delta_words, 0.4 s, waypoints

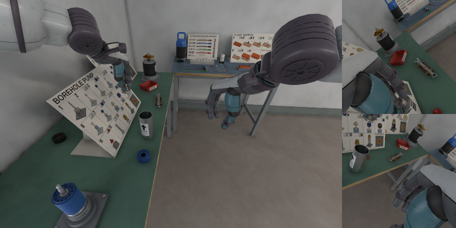R 154 282 352, 0 100 -1, -35 0 93, 34, tips 21 31 153, 34 85 155, 9 85 154. L -196 269 557, 1 100 6, -9 6 -99, 7, tips 21 -44 152, 34 -72 154, 9 -71 154. Base. Camera 493, 0 60 80, 100 0 0

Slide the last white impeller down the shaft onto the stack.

R right 1 up 1 near 1 tipaway 0t500500500i500500500 L right 1 up 1 near 1 tipaway 0 close 7t502490497i499507498m500504499 B478460532
